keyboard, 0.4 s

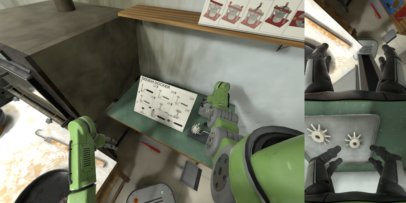R 458 757 583, 9 98 19, -88 0 47, 69, tips 18 -42 147, 18 43 147, -18 44 147, -18 -44 147. L -283 681 225, 0 100 0, 97 0 24, 126, tips 18 74 147, 18 -74 147, -18 -74 147, -18 74 147. Base. Camera 811, 0 77 64, 100 0 0

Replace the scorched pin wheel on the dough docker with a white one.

R> d1 f22 x36 thumb 0 13 0 index 0 -13 0 middle 0 -13 0 ring 0 13 0
